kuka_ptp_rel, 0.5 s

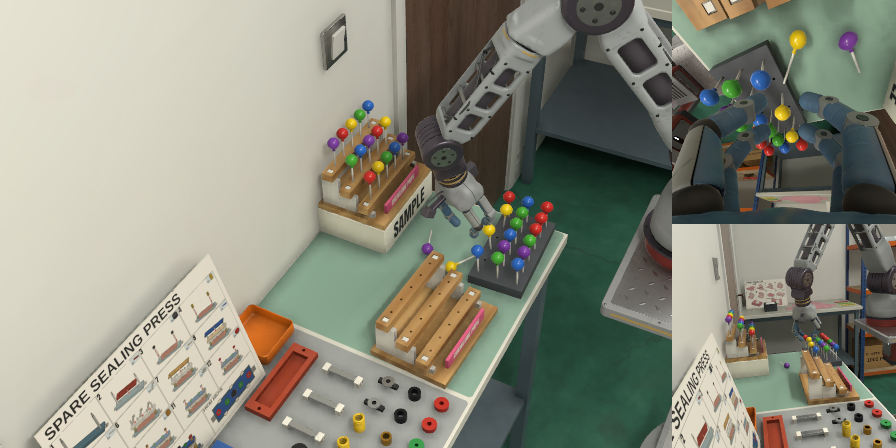R joints -25 30 118 -16 49 56, 653 131 136, -15 -30 -94, 94 -33 -5, 31, tips 19 -23 147, 18 23 146, -18 23 146, -18 -23 146. Torso joints 463. Base. Camera 158 1352 1350, 41 -61 -68, -86 -51 -7

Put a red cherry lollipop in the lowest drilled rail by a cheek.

PTP_REL {A1 10.01, A2 0.55, A3 3.70, A4 -8.18, A5 4.20, A6 7.69}
GRIP(30.9)
